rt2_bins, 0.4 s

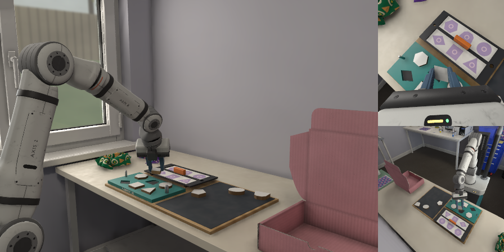R 607 86 79, 42 30 -86, 60 -80 1, 32. Camera -224 -756 417, 76 63 -16, 64 -77 -1

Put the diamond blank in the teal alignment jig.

0 87 186 122 128 128 155 194
